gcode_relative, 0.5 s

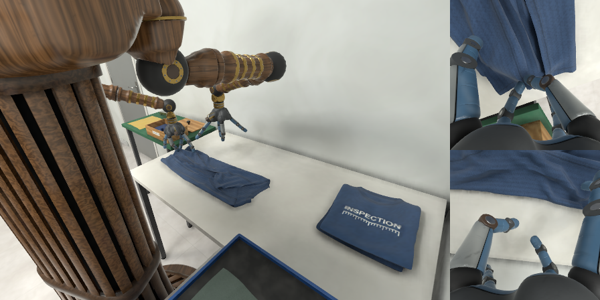R 709 -142 149, 0 0 -100, 88 48 0, 43, tips 0 -31 179, 146 0 158, 0 31 179, -145 0 159. L 686 155 55, -1 -4 -100, -99 14 0, 0, tips 0 10 180, 115 0 177, 1 -10 179, -116 0 177. Base. Camera -422 -579 694, 83 31 -47, 31 -95 -8

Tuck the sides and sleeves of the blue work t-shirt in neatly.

T2 G91 G1 X-1.2 Y1.6 Z-13.3 A0.0 B0.0 C0.0 S0.0
